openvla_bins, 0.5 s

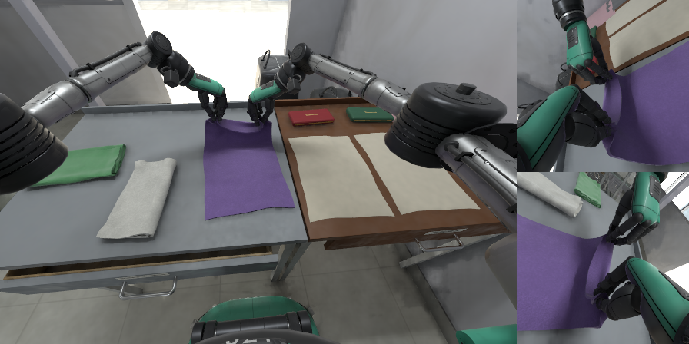R 4 -169 614, -5 64 77, -98 -17 7, 0, tips 10 38 124, 22 51 126, 4 55 126, -13 48 122, -28 49 110. L -131 -178 587, 2 63 78, -93 29 -21, 0, tips 13 -36 125, 20 -52 126, 4 -50 125, -12 -47 122, -28 -49 109. Base. Head -5 42. Camera 1264, 1 -63 -78

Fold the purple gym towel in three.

128 128 131 128 128 128 0 128 128 128 128 128 128 128 128 128 128 128 128 128 128 128 127 128 131 129 128 127 0 128 128 128 128 128 128 128 128 128 128 128 128 128 128 128 128 128 128 128 128
